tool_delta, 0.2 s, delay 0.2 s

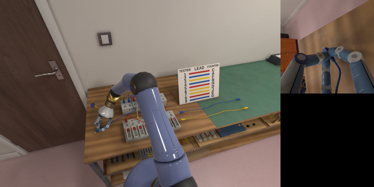R -249 672 398, -44 70 -56, 43 71 56, 2, tips 0 -3 141, 12 4 145, -10 3 146. Base. Head -15 44. Camera 1509, 0 69 72, 100 0 0

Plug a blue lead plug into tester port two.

R496457449479500467516t500508495i468489476m533489474 B500500500
